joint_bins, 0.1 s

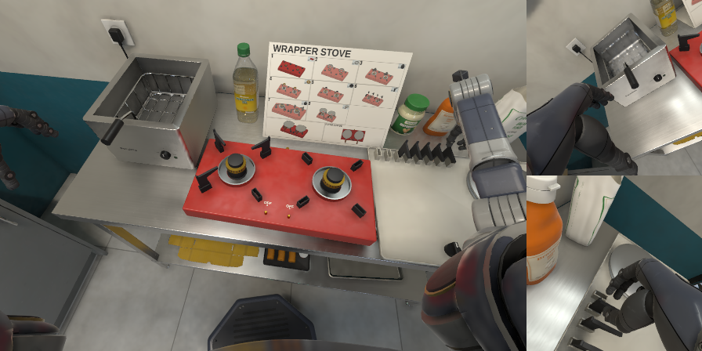R joints 58 61 -58 49 11 -83 89, 502 -641 104, 11 -3 -99, -24 -97 0, 17, tips 15 31 124, 23 63 125, 7 63 125, -10 40 66, -22 39 60. L joints 86 73 -57 108 80 -89 2, 422 379 312, 0 0 -100, -98 20 0, 96, tips 15 12 123, 21 -106 124, 4 -106 125, -13 -107 122, -28 -104 102. Torso joints 719. Base. Head -7 57. Camera 103 -9 666, 53 -6 -84, -12 -99 0

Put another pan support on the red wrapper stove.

128 128 128 127 128 128 128 47 128 128 128 128 128 128 128 128 128 128 128 128 128 128 128 128 128 128 128 128 128 128 255 128 128 128 128 128 128 128 128 128 128 128 128 128 128 128 128 128 128 128 128 128
